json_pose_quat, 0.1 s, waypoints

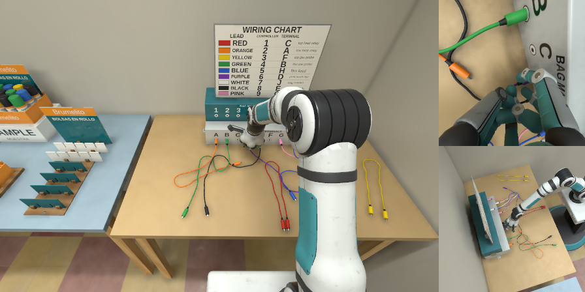R 688 47 883, 30 0 -95, 29 -95 9, 25, tips 0 24 107, 25 -9 146, 15 21 146, 5 -9 126, 23 9 80. Base. Head 0 45. Camera 24 187 1557, 71 0 -71, 0 -100 0
{"arm": {"position": [0.688, 0.047, 0.883], "rotation": [0.025, 0.977, 0.151, 0.148], "gripper": 0.025, "thumb": [0.000, 0.024, 0.107], "index": [0.025, -0.009, 0.146], "middle": [0.015, 0.021, 0.146], "ring": [0.005, -0.009, 0.126], "little": [0.023, 0.009, 0.080]}, "base": [0.000, 0.000, 0.000], "head": [0.001, 0.785]}

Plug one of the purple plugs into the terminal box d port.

{"arm": {"position": [0.689, 0.048, 0.878], "rotation": [0.026, 0.976, 0.153, 0.155], "gripper": 0.034, "thumb": [0.000, 0.027, 0.099], "middle": [0.015, 0.022, 0.146], "ring": [0.012, -0.016, 0.115], "little": [0.021, 0.006, 0.093]}, "head": [-0.007, 0.791]}
